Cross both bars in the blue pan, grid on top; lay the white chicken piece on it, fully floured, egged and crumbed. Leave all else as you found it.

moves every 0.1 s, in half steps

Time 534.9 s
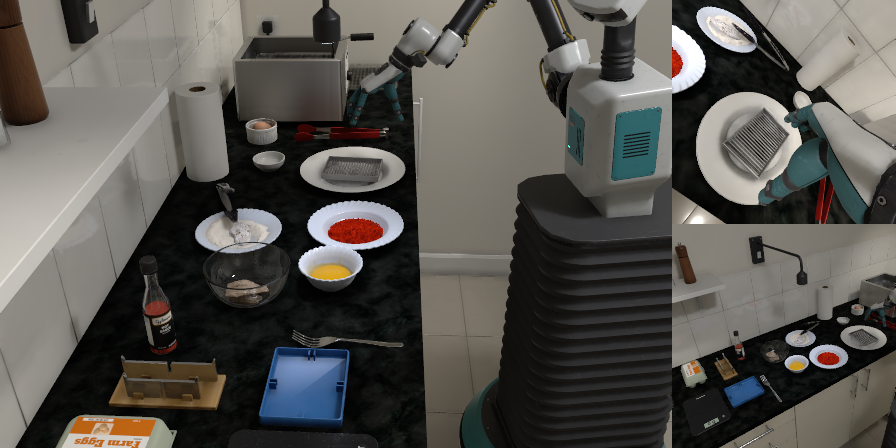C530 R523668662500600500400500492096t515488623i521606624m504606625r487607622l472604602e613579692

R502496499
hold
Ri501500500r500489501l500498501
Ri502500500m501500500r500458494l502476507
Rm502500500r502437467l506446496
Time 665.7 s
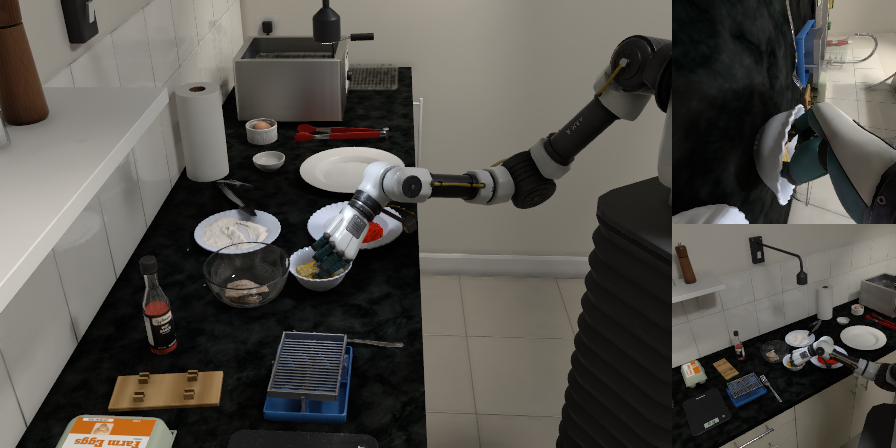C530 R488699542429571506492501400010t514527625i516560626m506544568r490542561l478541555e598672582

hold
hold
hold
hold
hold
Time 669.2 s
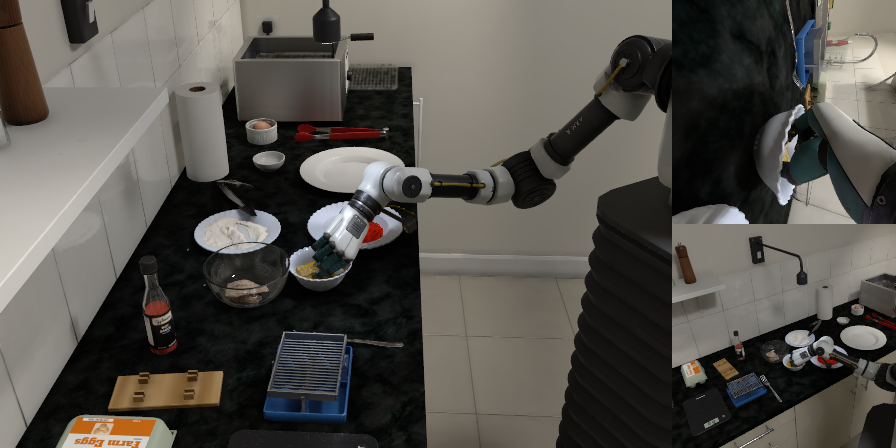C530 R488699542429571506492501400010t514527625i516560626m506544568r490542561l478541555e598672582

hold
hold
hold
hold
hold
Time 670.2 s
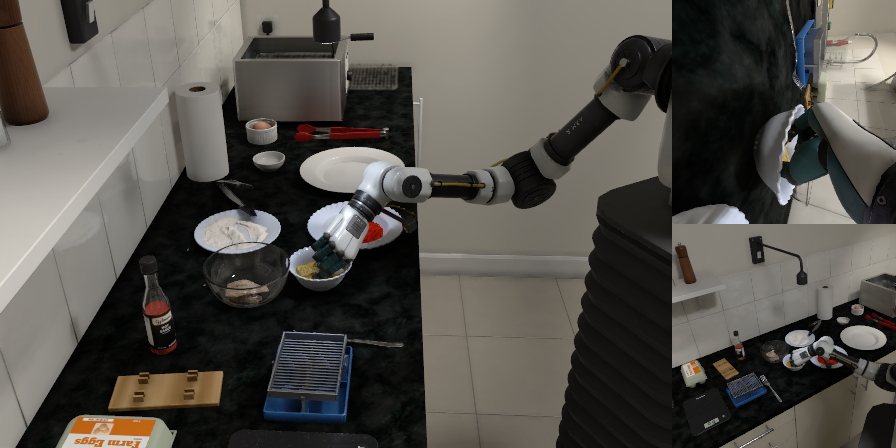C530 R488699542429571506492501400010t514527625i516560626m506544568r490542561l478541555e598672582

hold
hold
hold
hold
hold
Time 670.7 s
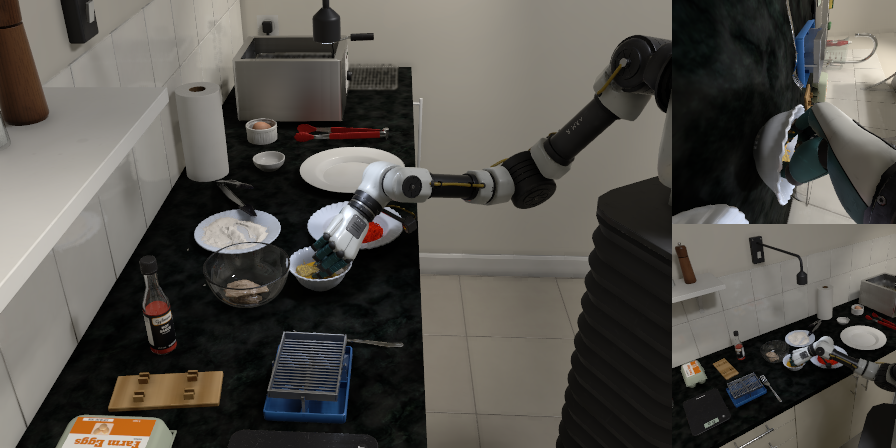C530 R488699542429571506492501400010t514527625i516560626m506544568r490542561l478541555e598672582

hold
hold
hold
hold
hold
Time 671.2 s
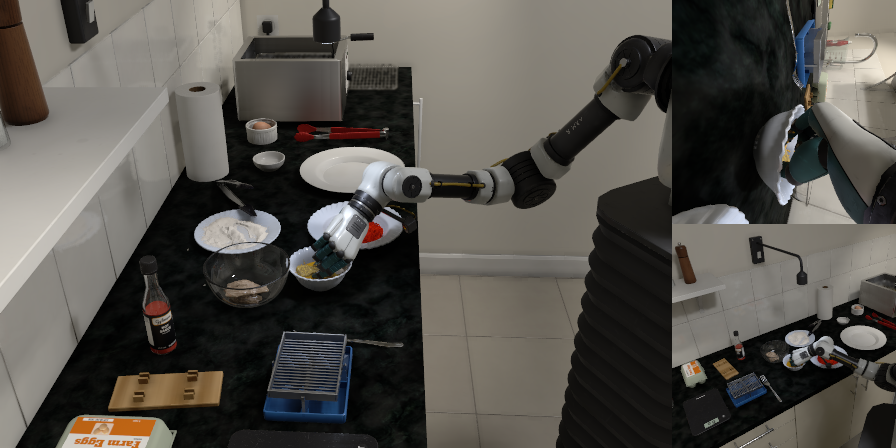C530 R488699542429571506492501400010t514527625i516560626m506544568r490542561l478541555e598672582

hold
hold
R500486500499498496500
R500474500499498489500
R498462499499500483500
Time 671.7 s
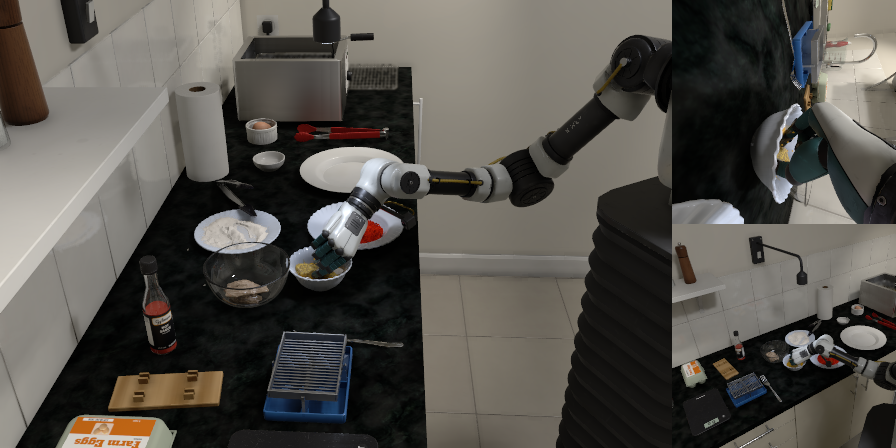C530 R488698542432573505493500400009t515528625i516560626m506544568r490542561l478541555e596671582

R496454499497500476500
R494444498497500468500
R490438499497500461500
R487434500497500455500
R487434500497500453500
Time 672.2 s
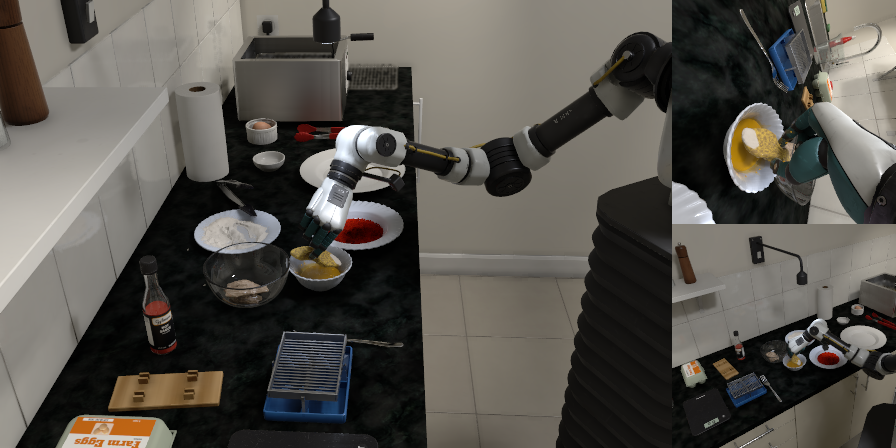C530 R486686542455589503492500400009t515528625i516560626m506544568r490542561l478541555e582661578

R492444500497500461500
R497462497498500472500
R500480500
hold
hold
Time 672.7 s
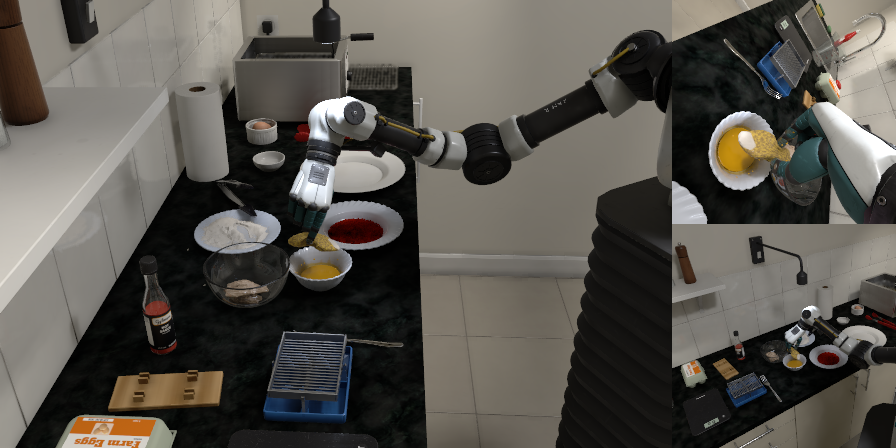C530 R485678542474597502492500400009t515528625i516560626m506544568r490542561l478541555e572652572

R504496499500500500500
hold
hold
hold
hold
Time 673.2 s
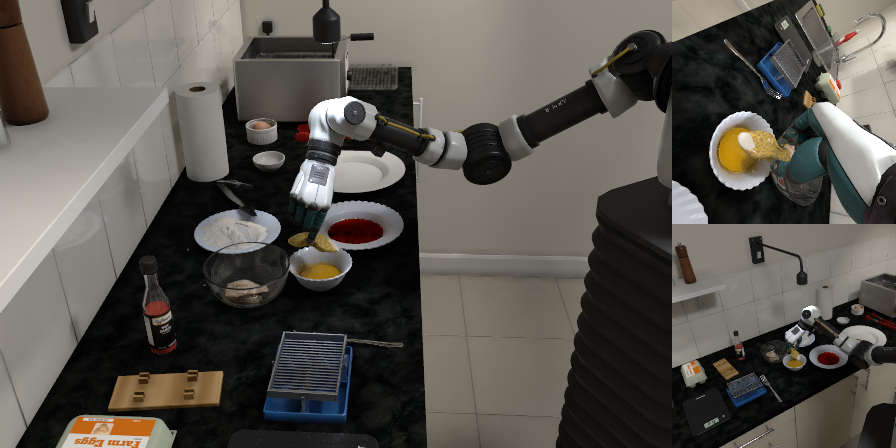C530 R485678542474597502492500400009t515528625i516560626m506544568r490542561l478541555e572652572

hold
hold
hold
hold
hold
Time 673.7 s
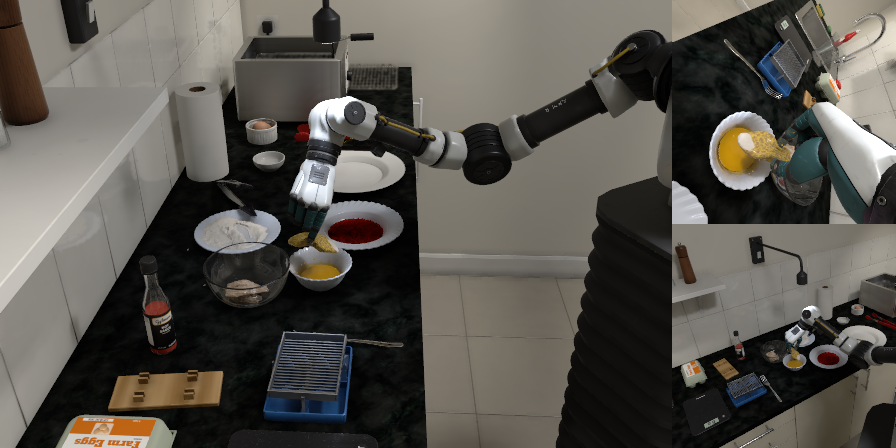C530 R485678542474597502492500400009t515528625i516560626m506544568r490542561l478541555e572652572

hold
hold
hold
hold
hold
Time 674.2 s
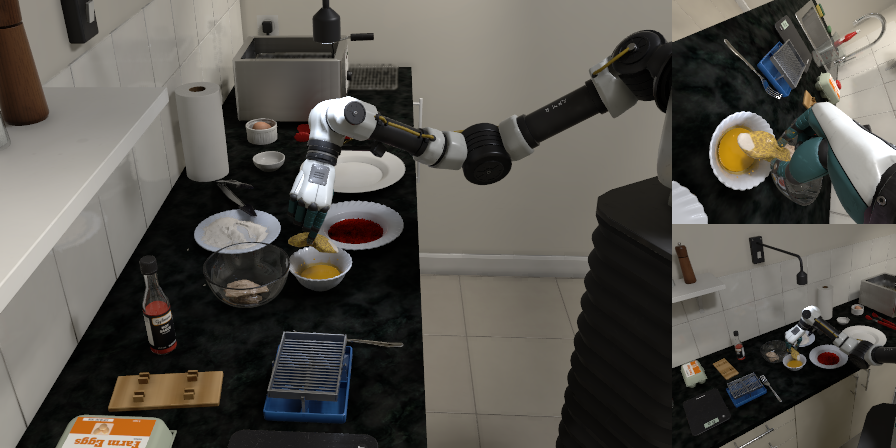C530 R485678542474597502492500400009t515528625i516560626m506544568r490542561l478541555e572652572

hold
hold
hold
hold
hold
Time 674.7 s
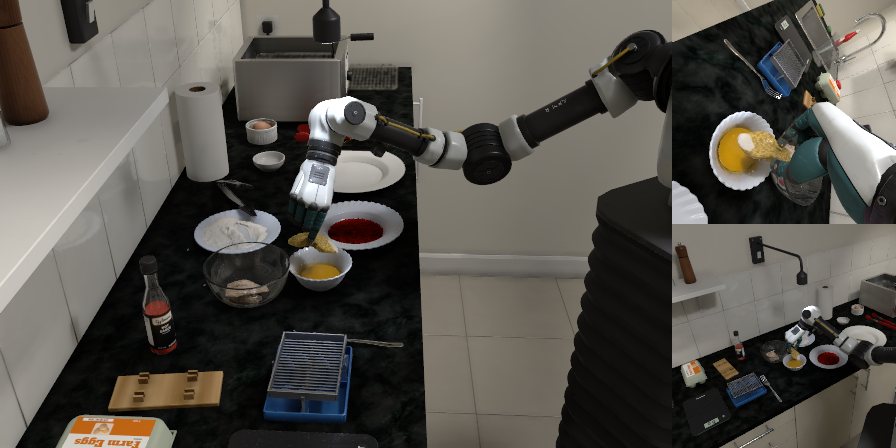C530 R485678542474597502492500400009t515528625i516560626m506544568r490542561l478541555e572652572

hold
hold
hold
hold
hold
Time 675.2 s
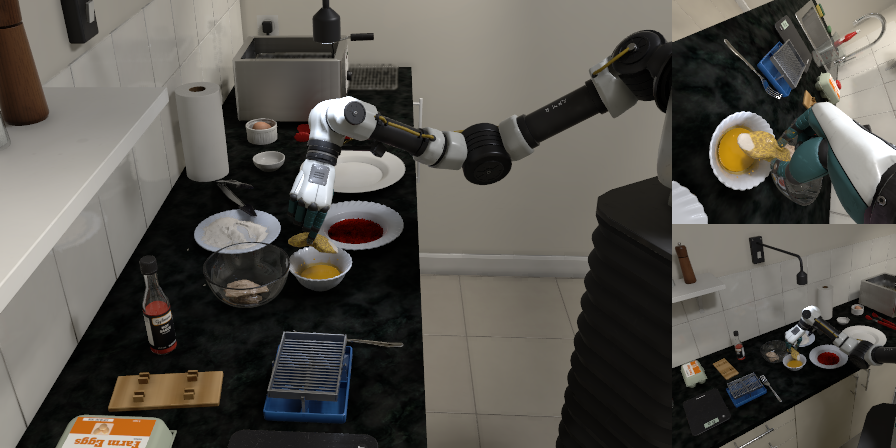C530 R485678542474597502492500400009t515528625i516560626m506544568r490542561l478541555e572652572

hold
hold
hold
hold
hold
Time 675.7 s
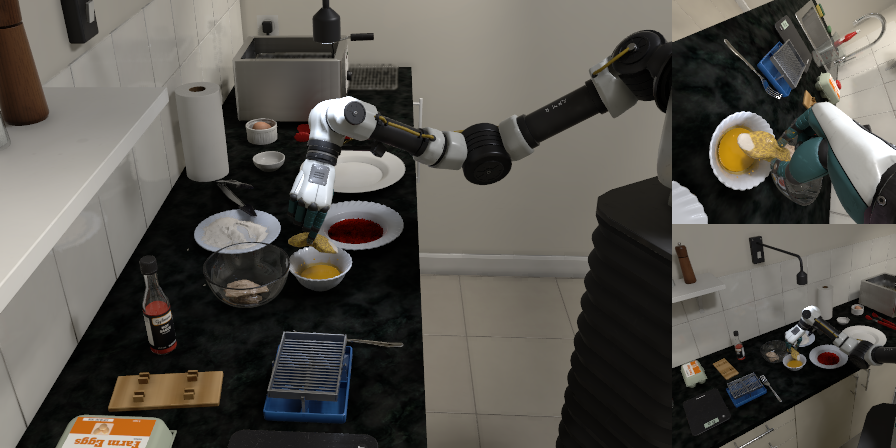C530 R485678542474597502492500400009t515528625i516560626m506544568r490542561l478541555e572652572

hold
hold
hold
hold
hold
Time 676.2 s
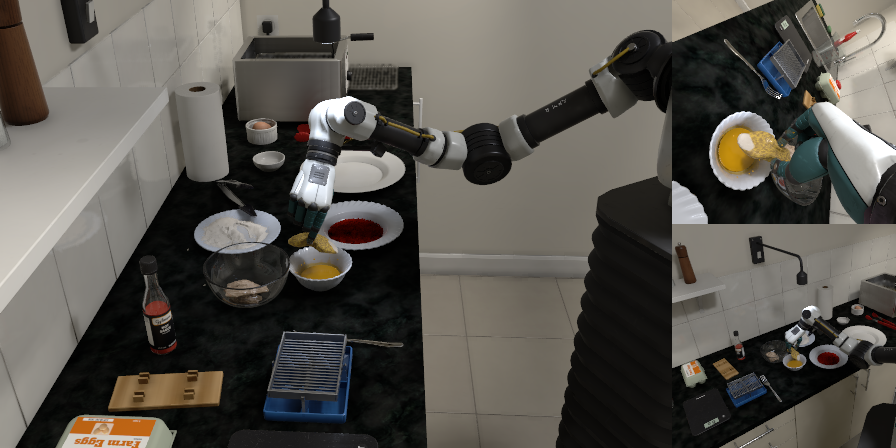C530 R485678542474597502492500400009t515528625i516560626m506544568r490542561l478541555e572652572

hold
hold
hold
hold
hold
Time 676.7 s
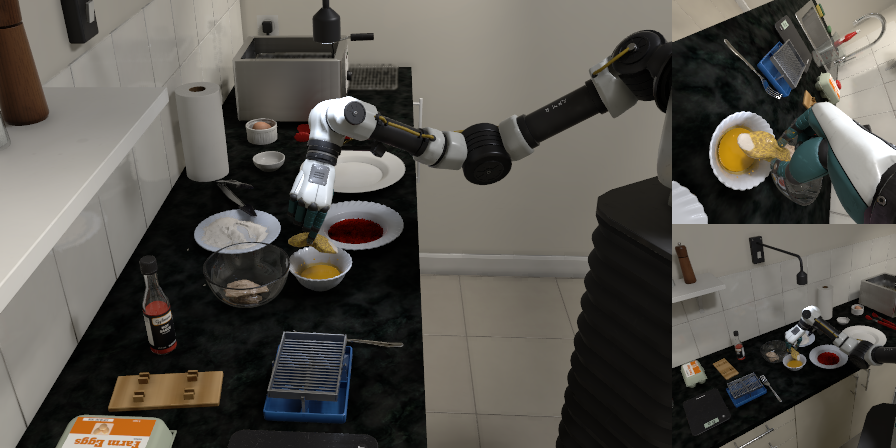C530 R485678542474597502492500400009t515528625i516560626m506544568r490542561l478541555e572652572

hold
hold
hold
hold
hold
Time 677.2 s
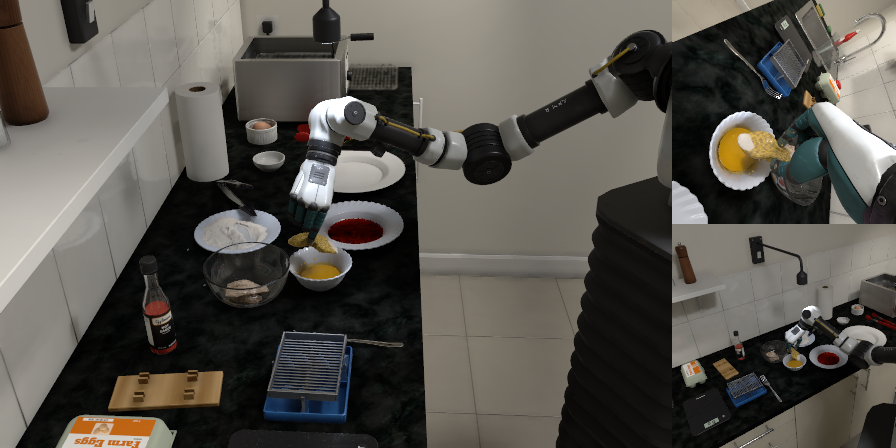C530 R485678542474597502492500400009t515528625i516560626m506544568r490542561l478541555e572652572

hold
hold
hold
hold
hold
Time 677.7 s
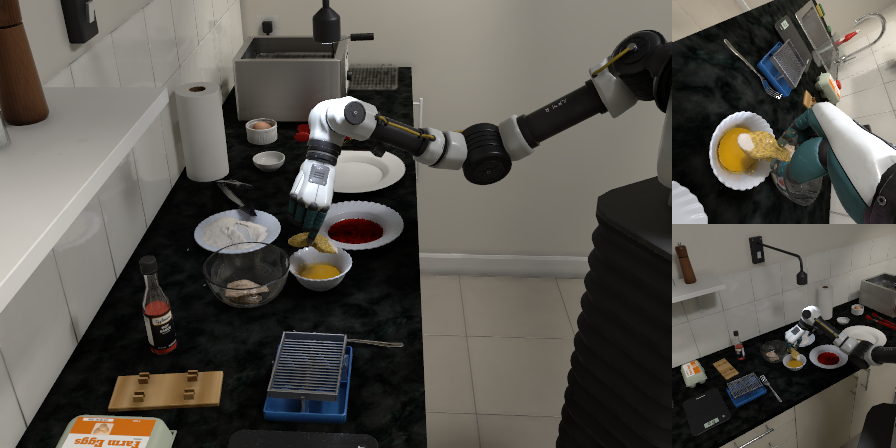C530 R485678542474597502492500400009t515528625i516560626m506544568r490542561l478541555e572652572

hold
hold
hold
hold
hold
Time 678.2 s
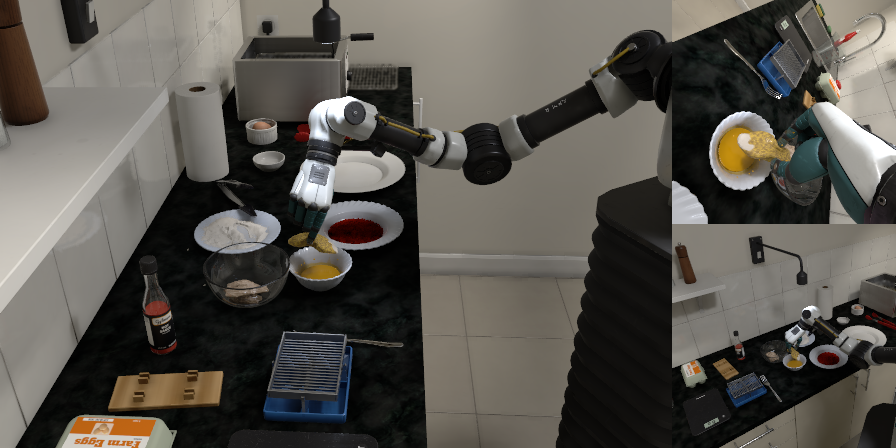C530 R485678542474597502492500400009t515528625i516560626m506544568r490542561l478541555e572652572

hold
hold
hold
hold
R504496499501500502500
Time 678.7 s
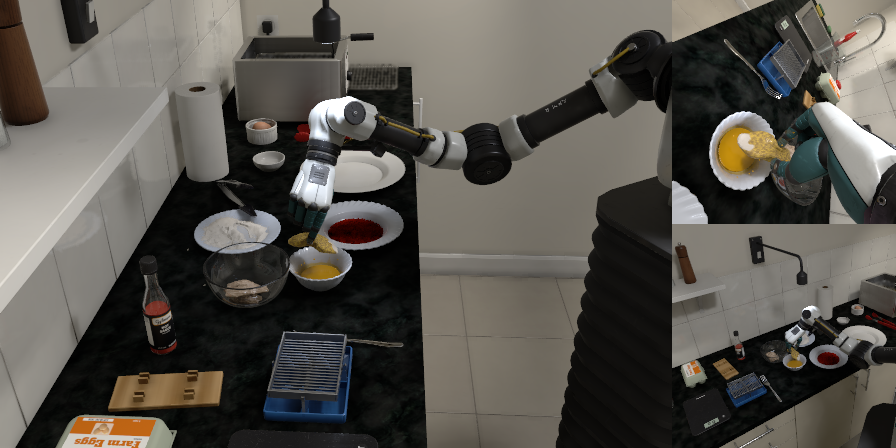C530 R485678542474597502492500400009t515528625i516560626m506544568r490542561l478541555e572652572

R509498498501500511500
R517500499502500521500
R528504498504500537500
R537504496504500549500
R542506494504500556500
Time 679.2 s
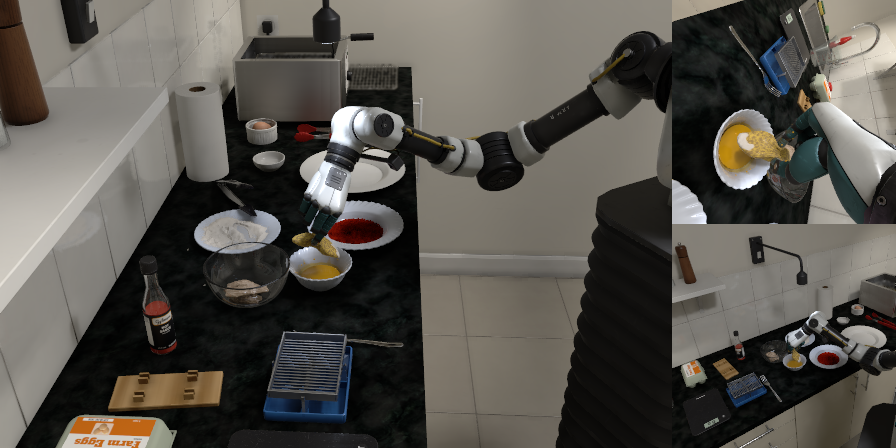C530 R488679542453588504492500400009t515528625i516560626m506544568r490542561l478541555e583661581

R542508494503500557500
R540510491504500556500
R542512492503500551500
R544514492502500534500
R544522494501500519500
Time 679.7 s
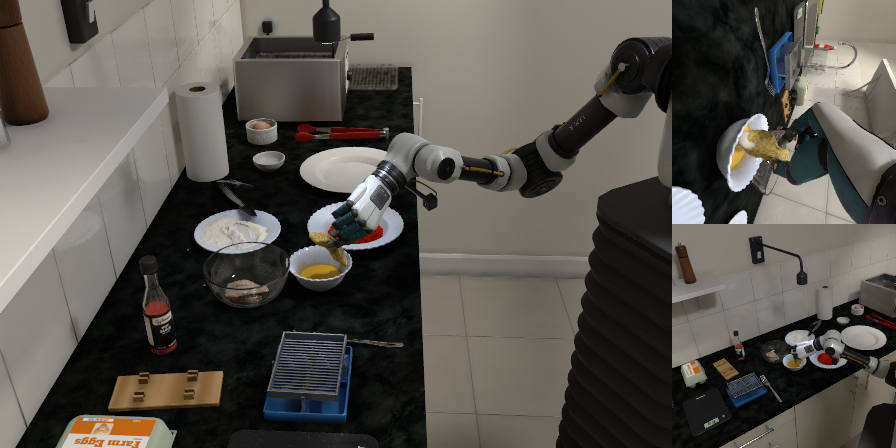C530 R497681541421561507492500400009t515528625i516560626m506544568r490542561l478541555e606672592

R533528495t501506499i501493498
R517532499t501507499r500500499
R498532499t501507498i501492498m500500499l500500499
R485532500501500496500t500505499i500494499
R477526499500500492500
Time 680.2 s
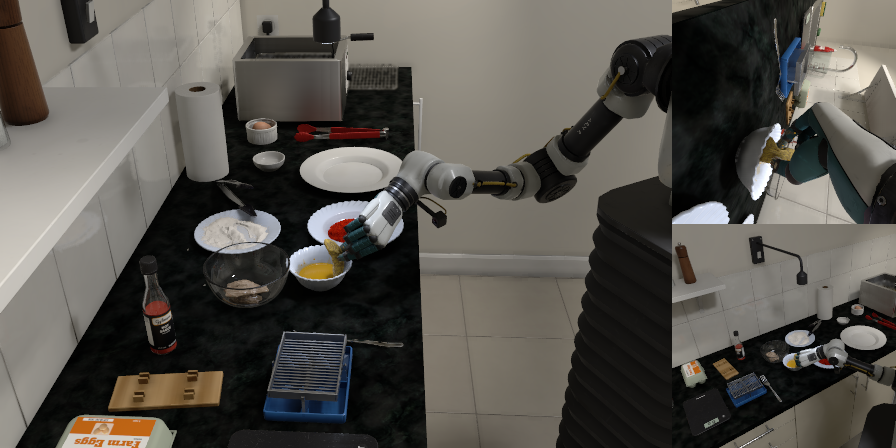C530 R500689541419559507492500400007t515529624i516558626m506544567r490542560l478541554e611675591

R473522500500500487500t501506499m500500501l501500501
R475516501500500487500i501493498
R479514502500500487500r500500501
R487506500t501503499i501496499m500500501
Rt500500501i500505501m500500503r500499503l500499502
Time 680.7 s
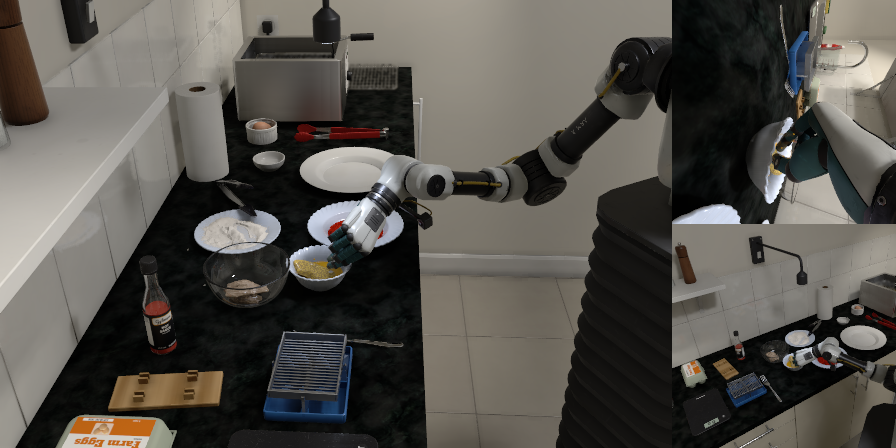C530 R495694541425566506492500400000t515534623i517552624m506544568r490541561l479541555e605674587

Ri499505501
Ri499505500m500500502
Ri499504500m500500502r499500502l500500502
Rm500500502
Rm500500502r500500502l500500502
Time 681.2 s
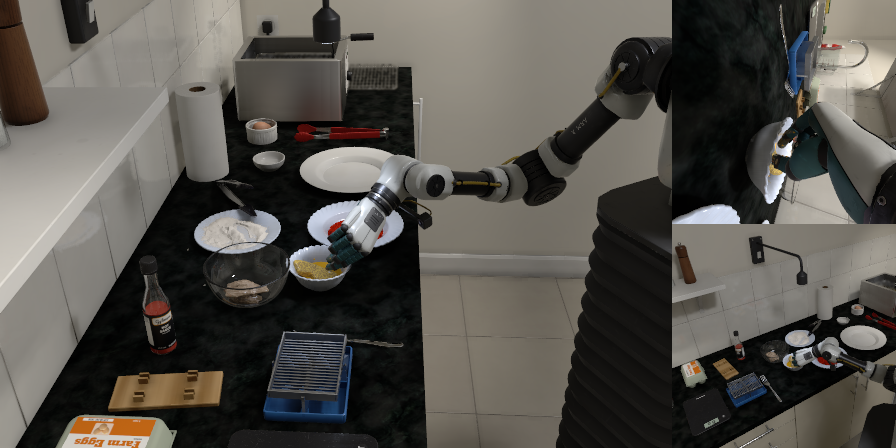C530 R495694541425566506492500400003t515534625i516559625m506544572r490541564l478540558e605674587

Rm500500502r500500502
hold
hold
hold
hold
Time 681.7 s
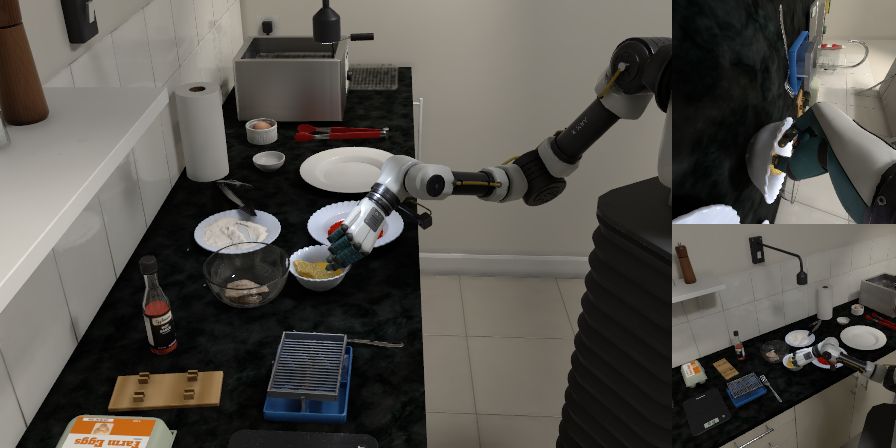C530 R495694541425566506492500400003t515534625i516560625m506544574r490541566l478540559e605674587

hold
hold
hold
hold
hold
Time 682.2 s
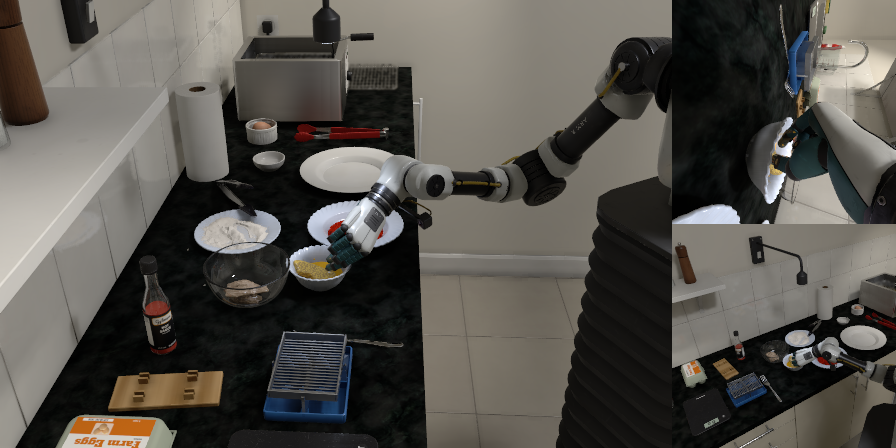C530 R495694541425566506492500400003t515534625i516560625m506544574r490541566l478540559e605674587

hold
hold
hold
hold
hold
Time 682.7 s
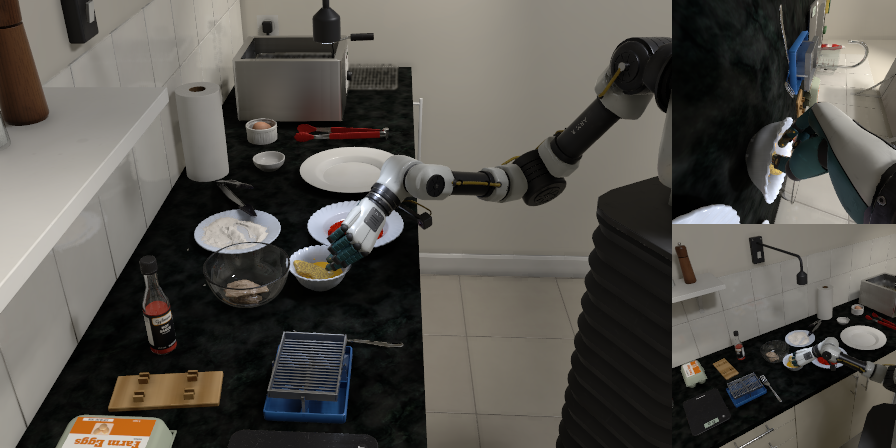C530 R495694541425566506492500400003t515534625i516560625m506544574r490541566l478540559e605674587

hold
hold
hold
hold
hold
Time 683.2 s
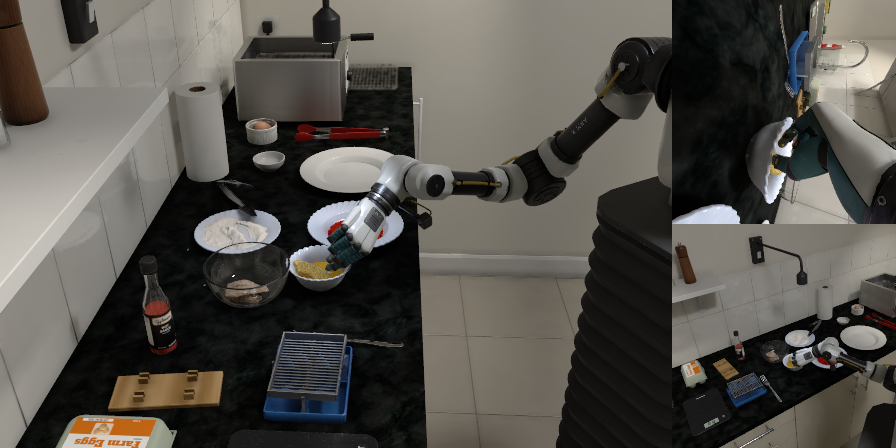C530 R495694541425566506492500400003t515534625i516560625m506544574r490541566l478540559e605674587

hold
hold
hold
hold
hold
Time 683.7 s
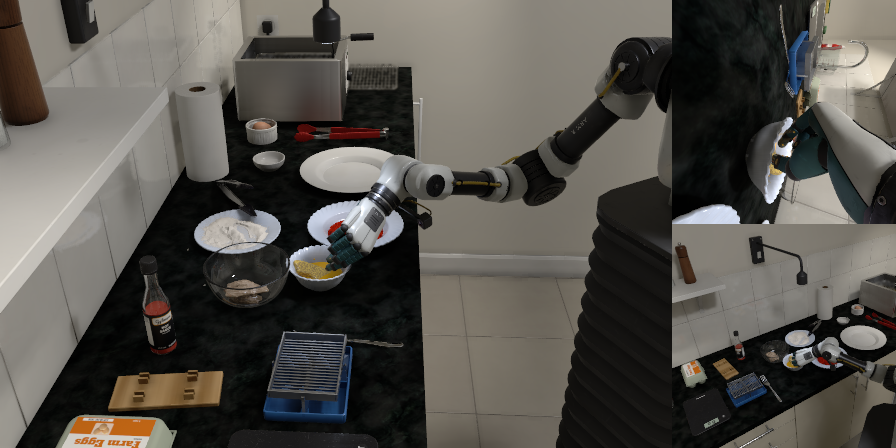C530 R495694541425566506492500400003t515534625i516560625m506544574r490541566l478540559e605674587

R496494499500502492500t500491500i500509500
R490490499499504483500t500483500i500517500
R479484500495506469500
R473484500494510458500i499509500
R470486501494512452500
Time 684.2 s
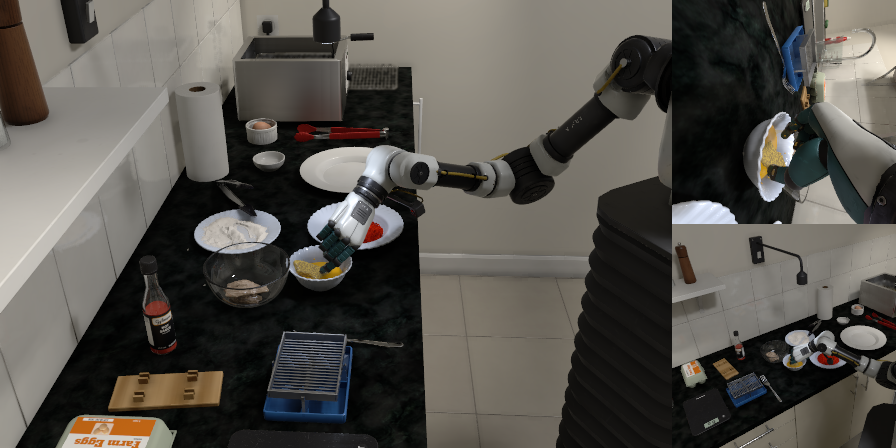C530 R491693542439579507488500401027t515518625i515577625m506544574r490541566l478540559e596670583

R473494500494512452500
R477502501495510461500
R484510499495508474500
R492516500498504485500
R496518501
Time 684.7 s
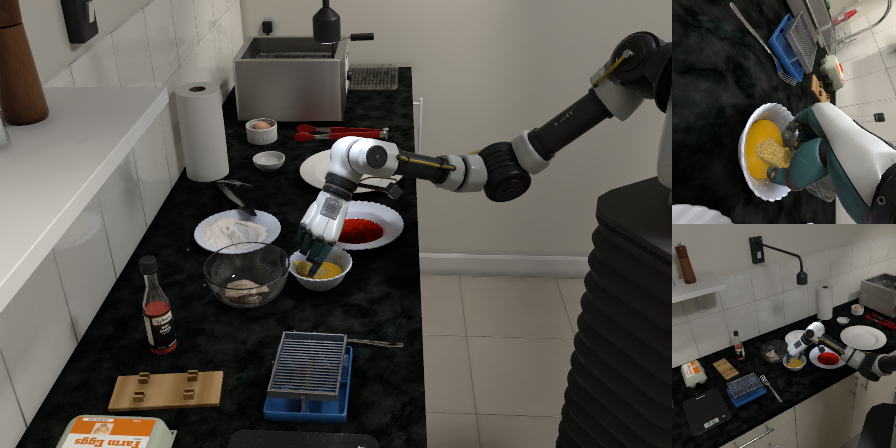C530 R487695542465593507480500402029t515517625i515577625m506544574r490541566l478540559e583663574

R498518499501500498500
R498514499
R501506498500500500500
R502500501
hold
